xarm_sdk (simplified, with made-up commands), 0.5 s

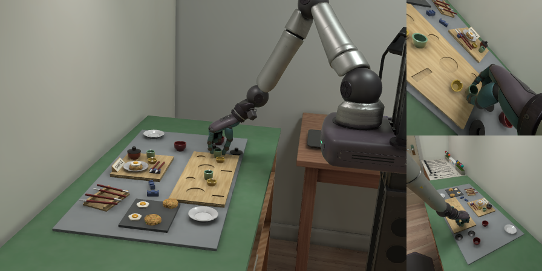R 499 -132 45, 9 2 -100, 96 27 9, 14, tips 15 26 125, 15 65 126, 7 45 63, -10 42 56, -22 42 51. Base. Camera 211 1467 689, 20 -92 -34, -98 -22 3
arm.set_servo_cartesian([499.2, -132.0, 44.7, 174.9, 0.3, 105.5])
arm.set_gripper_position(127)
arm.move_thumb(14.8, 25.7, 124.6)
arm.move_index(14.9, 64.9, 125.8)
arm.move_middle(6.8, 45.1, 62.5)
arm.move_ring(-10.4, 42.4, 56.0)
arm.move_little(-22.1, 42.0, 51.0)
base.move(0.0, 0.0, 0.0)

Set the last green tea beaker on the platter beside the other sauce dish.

arm.set_servo_cartesian([499.3, -132.2, 44.3, 174.9, 0.3, 105.5])
arm.set_gripper_position(178)
arm.move_thumb(14.7, 21.1, 124.7)
arm.move_index(14.9, 69.6, 126.0)
arm.move_middle(6.8, 45.1, 62.9)
arm.move_ring(-10.1, 42.2, 56.3)
arm.move_little(-21.4, 41.2, 51.6)
